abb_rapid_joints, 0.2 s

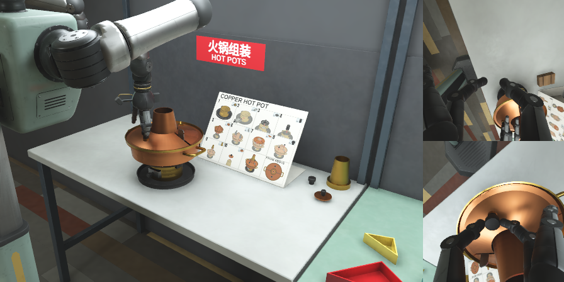R joints 106 12 -114 110 -65 8 126, 442 -19 223, 0 1 -100, 51 86 1, 25, tips 0 -24 145, 23 92 138, 0 19 146, -23 95 136. L joints 134 55 -134 119 -73 17 -51, 461 329 324, 1 0 -100, 96 -29 1, 21, tips 0 20 145, 23 -102 129, 0 -19 146, -23 -103 129. Torso joints 850. Base. Camera -436 -990 748, 73 56 -40, 61 -79 1
T_ROB_R: MoveAbsJ [105.8,12.4,-114.3,109.7,-65.0,7.5,126.2], vmax, fine, tool0;
T_ROB_R: g_MoveTo 25.2;
T_ROB_R: Set_thumb [0.0,-24.2,144.8];
T_ROB_R: Set_index [23.0,92.1,137.8];
T_ROB_R: Set_middle [0.0,18.7,145.7];
T_ROB_R: Set_ring [-23.0,95.2,135.6];
T_ROB_L: MoveAbsJ [134.1,55.5,-134.4,118.5,-73.0,17.1,-50.6], vmax, fine, tool0;
T_ROB_L: g_MoveTo 21.4;
T_ROB_L: Set_thumb [0.0,20.4,145.3];
T_ROB_L: Set_index [23.0,-102.5,129.0];
T_ROB_L: Set_middle [0.0,-18.7,146.4];
T_ROB_L: Set_ring [-23.0,-102.6,129.3];
Set_torso [850.1];
Set_base [0.0,0.0,0.0];

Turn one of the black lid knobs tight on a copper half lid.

T_ROB_R: MoveAbsJ [106.8,11.8,-115.7,109.7,-63.5,8.3,110.2], vmax, fine, tool0;
T_ROB_R: g_MoveTo 26.2;
T_ROB_R: Set_thumb [0.0,-25.2,143.8];
T_ROB_R: Set_index [23.0,95.9,135.3];
T_ROB_R: Set_middle [0.0,19.1,144.8];
T_ROB_R: Set_ring [-23.0,96.2,134.8];
T_ROB_L: MoveAbsJ [134.1,55.5,-134.4,118.4,-73.0,17.2,-50.7], vmax, fine, tool0;
T_ROB_L: g_MoveTo 21.7;
T_ROB_L: Set_thumb [0.0,20.3,145.4];
T_ROB_L: Set_index [23.0,-102.3,129.2];
T_ROB_L: Set_middle [0.0,-19.0,145.8];
T_ROB_L: Set_ring [-23.0,-102.5,129.4];
Set_base [0.2,0.0,0.0];
